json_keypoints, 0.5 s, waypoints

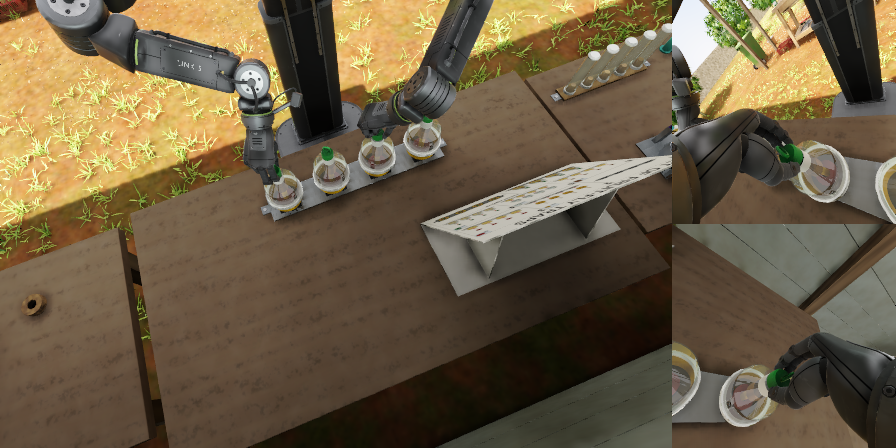R 506 -236 156, 0 0 -100, 91 -42 0, 19, tips 12 22 105, 20 54 105, 6 55 105, -9 36 47, -18 35 43. L 504 13 158, 0 0 -100, 71 71 0, 19, tips 13 -23 104, 20 -55 105, 5 -53 105, -9 -36 47, -18 -35 43. Base. Camera 957 -201 841, -38 6 -92, 35 93 -8
{"right": {"points": [506.0, -235.9, 276.0, 488.1, -227.2, 156.0, 523.7, -243.8, 155.9], "thumb": [12.5, 22.2, 104.5], "index": [19.7, 53.5, 105.4], "middle": [5.8, 54.7, 104.5], "ring": [-8.7, 35.8, 47.2], "little": [-18.3, 35.1, 43.0]}, "left": {"points": [504.0, 12.7, 277.5, 517.5, 26.5, 157.5, 489.9, -1.2, 157.6], "thumb": [13.3, -22.6, 104.1], "index": [20.3, -55.2, 105.1], "middle": [4.7, -53.4, 105.1], "ring": [-8.8, -36.3, 47.2], "little": [-18.3, -34.8, 42.9]}, "base": [0.0, 0.0, 0.000]}

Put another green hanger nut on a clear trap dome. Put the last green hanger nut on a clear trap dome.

{"right": {"points": [505.7, -234.3, 276.1, 485.8, -229.0, 156.1, 525.5, -241.2, 156.1], "thumb": [12.5, 21.3, 104.5], "index": [19.7, 55.4, 105.4], "middle": [6.0, 56.5, 104.6], "ring": [-9.0, 35.2, 47.0], "little": [-18.0, 35.1, 42.9]}, "left": {"points": [503.3, 13.9, 276.7, 516.5, 30.3, 156.8, 490.9, -2.1, 156.7], "thumb": [13.3, -21.6, 104.1], "index": [20.3, -56.6, 105.0], "middle": [4.7, -55.0, 105.1], "ring": [-9.1, -35.7, 47.0], "little": [-17.9, -34.9, 42.8]}, "base": [0.2, 0.0, 0.000]}
